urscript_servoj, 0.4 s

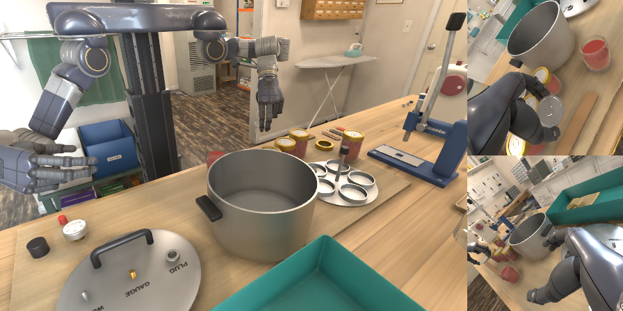R joints 66 49 -37 76 107 -99 11, 455 -299 204, -25 91 -34, 96 27 0, 81, tips 15 -1 124, 24 95 125, 6 94 125, -10 40 66, -21 39 59. L joints 77 87 -83 124 81 -63 17, 406 207 143, -1 1 -100, -85 52 1, 55, tips 15 -11 125, 24 -81 126, 7 -81 126, -10 -40 63, -21 -39 57. Torso joints 591. Base. Camera 966 -279 450, -72 48 -50, 55 83 0
servoj([1.1587, 0.8502, -0.6452, 1.3200, 1.8614, -1.7353, 0.1890]) # right
rq_move(41) # right
set_thumb([0.015, -0.001, 0.124]) # right
set_index([0.024, 0.095, 0.125]) # right
set_middle([0.006, 0.094, 0.125]) # right
set_ring([-0.010, 0.040, 0.066]) # right
set_little([-0.021, 0.039, 0.059]) # right
servoj([1.3478, 1.5107, -1.4430, 2.1625, 1.4137, -1.0976, 0.2892]) # left
rq_move(109) # left
set_thumb([0.015, -0.011, 0.125]) # left
set_index([0.024, -0.081, 0.126]) # left
set_middle([0.007, -0.081, 0.126]) # left
set_ring([-0.010, -0.040, 0.063]) # left
set_little([-0.021, -0.039, 0.057]) # left
set_torso([0.591])
set_base([0.000, 0.000, 0.0000])

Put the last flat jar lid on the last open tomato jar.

servoj([1.1596, 0.8489, -0.6452, 1.3202, 1.8612, -1.7361, 0.1876]) # right
set_thumb([0.016, -0.001, 0.124]) # right
set_middle([0.006, 0.095, 0.125]) # right
set_little([-0.021, 0.040, 0.059]) # right
servoj([0.8854, 1.5507, -1.4859, 2.1659, 1.1356, -1.1916, 0.8248]) # left
rq_move(119) # left
set_thumb([0.015, -0.013, 0.125]) # left
set_index([0.023, -0.080, 0.126]) # left
set_middle([0.007, -0.080, 0.125]) # left
set_ring([-0.010, -0.040, 0.064]) # left
set_little([-0.021, -0.040, 0.058]) # left
